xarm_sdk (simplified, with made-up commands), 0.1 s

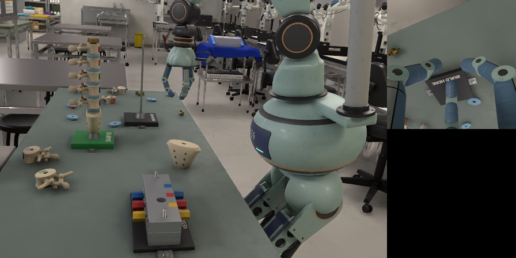R 264 -162 111, 0 1 -100, 78 63 1, 31, tips 0 -23 146, 20 11 146, -20 12 147. Base. Camera 482 1003 378, -22 -93 -31, -98 20 8
arm.set_servo_cartesian([264.4, -162.2, 110.8, 179.7, -0.1, 128.8])
arm.set_gripper_position(183)
arm.move_thumb(0.0, -23.4, 146.4)
arm.move_index(20.1, 11.5, 146.4)
arm.move_middle(-20.2, 11.9, 146.6)
base.move(0.0, 0.0, 0.0)

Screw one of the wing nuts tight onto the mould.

arm.set_servo_cartesian([266.0, -216.7, 110.2, 180.2, 0.1, 133.1])
arm.set_gripper_position(185)
arm.move_thumb(0.0, -23.6, 146.5)
arm.move_index(20.2, 11.7, 146.4)
arm.move_middle(-20.7, 11.9, 146.3)
base.move(-0.1, -0.1, 0.0)
